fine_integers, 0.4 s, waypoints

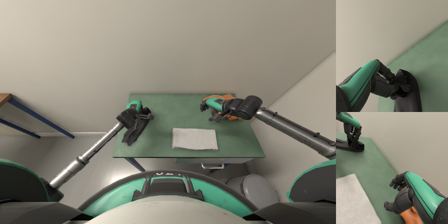R 413 -198 949, 8 4 -100, 90 42 9, 46, tips 15 16 124, 21 77 125, 4 78 125, -13 78 122, -28 80 109. L 493 169 862, 30 2 -96, -95 -3 -30, 6, tips 17 -30 125, 22 -52 126, 4 -52 126, -13 -48 122, -28 -49 109. Base. Head 0 53. Camera 84 0 1420, 59 0 -81, 0 -100 0
41308,-19777,94878,16631,26066,1123,4626,1474,1610,12450,2114,7704,12526,402,7769,12505,-1278,7816,12157,-2785,7953,10929,49336,16877,86216,-20900,20166,-2962,649,1680,-3033,12514,2203,-5205,12615,441,-5159,12587,-1270,-4775,12190,-2759,-4899,10930,0,0,0,9,9200

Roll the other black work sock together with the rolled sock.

41310,-19776,94900,16629,26059,1119,4615,1473,1590,12450,2116,7644,12524,402,7775,12502,-1278,7827,12157,-2779,7903,10927,45241,16201,84633,-18159,21417,-4678,0,1604,-4249,12113,2104,-4809,12416,441,-5259,12486,-1269,-5371,12289,-2859,-5499,11030,-8,6,-3,15,9186
